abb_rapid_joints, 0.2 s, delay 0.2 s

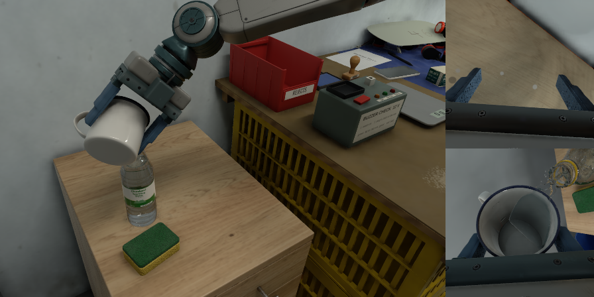R joints 5 53 48 97 -36 -137, 529 -780 263, 71 -4 -70, -68 22 -70, 81. L joints 31 0 91 0 -95 -151, 711 238 438, 45 0 -89, 44 -87 22, 110. Torso joints 892. Camera 658 -304 569, -47 -67 -58, -83 55 5
T_ROB_R: MoveAbsJ [5.1,52.6,47.7,97.0,-35.7,-136.5], vmax, fine, tool0;
T_ROB_R: g_MoveTo 81.1;
T_ROB_L: MoveAbsJ [31.2,0.0,91.0,0.1,-95.4,-150.6], vmax, fine, tool0;
T_ROB_L: g_MoveTo 110.0;
Set_torso [891.5];

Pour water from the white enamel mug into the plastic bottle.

T_ROB_R: MoveAbsJ [5.2,52.7,46.3,102.8,-36.5,-140.5], vmax, fine, tool0;
T_ROB_R: g_MoveTo 71.1;
T_ROB_L: MoveAbsJ [31.2,0.0,91.1,0.1,-95.5,-150.6], vmax, fine, tool0;
